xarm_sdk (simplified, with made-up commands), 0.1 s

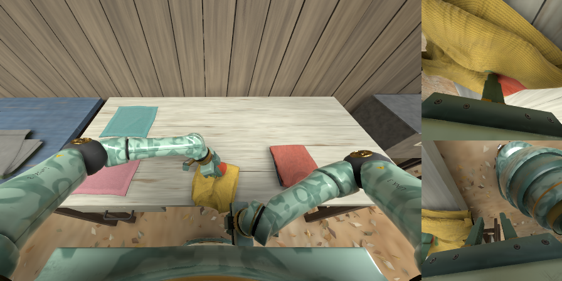R 208 -67 807, 10 22 -97, -100 0 -10, 35. L 401 -37 801, -12 -47 -87, 99 -1 -13, 0. Base. Head 0 52. Camera 136 0 1379, 61 0 -79, 0 -100 0
right.set_servo_cartesian([208.5, -66.8, 807.1, -174.1, 12.7, -88.6])
right.set_gripper_position(273)
left.set_servo_cartesian([400.6, -36.5, 801.0, -171.5, 27.9, 93.6])
left.set_gripper_position(0)
base.move(0.0, 0.0, 0.0)
head.move(0.0, 52.1)

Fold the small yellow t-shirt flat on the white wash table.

right.set_servo_cartesian([208.6, -66.6, 807.0, -174.2, 12.7, -88.6])
left.set_servo_cartesian([400.8, -36.7, 798.6, -171.6, 27.7, 93.6])
